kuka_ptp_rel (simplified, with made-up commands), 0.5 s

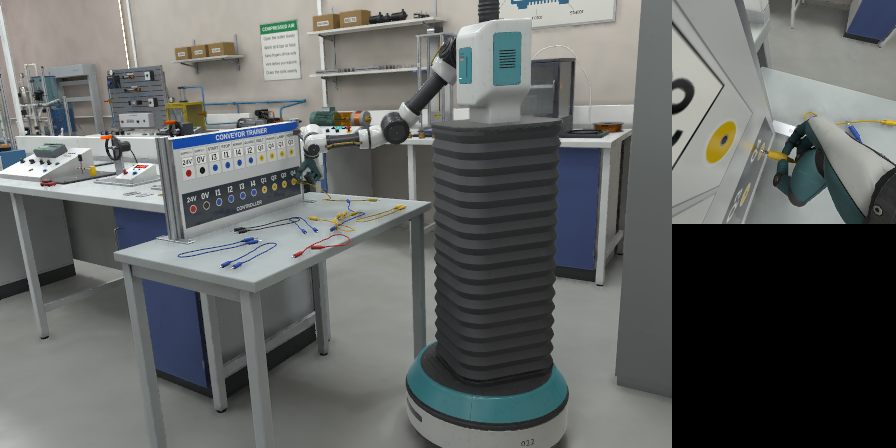R joints 33 21 53 -8 -81 146, 530 -522 866, 58 -11 -81, -71 -57 -42, 0, tips 18 35 106, 18 57 108, 7 45 63, -10 43 56, -22 42 51. Torso joints 432. Base. Camera 910 1664 1256, -22 -94 -25, -97 24 -6

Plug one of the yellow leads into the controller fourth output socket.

PTP_REL {A1 1.00, A2 -0.33, A3 -2.25, A4 -1.89, A5 1.85, A6 1.29}
GRIP(0.0)
SET_thumb({thumb_x 1.4, thumb_y 6.1, thumb_z -2.8})
SET_index({index_x 2.0, index_y -6.0, index_z -4.2})
